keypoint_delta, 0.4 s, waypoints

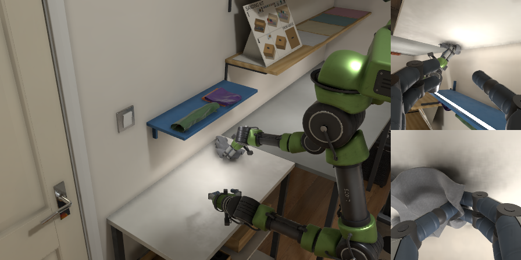R 178 1064 1616, -40 85 34, -56 6 -82, 0, tips 0 -5 143, 12 8 145, -12 8 146. L 124 940 1151, 7 44 90, -100 3 7, 40, tips 0 29 146, 12 -28 147, -12 -28 147. Camera 1093, 1 50 87, 100 -1 0

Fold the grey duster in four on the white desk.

R525485445498500497499500496t500505498i500497499m500494498 L500500500504500499495500500t500499500i500500500m500500500
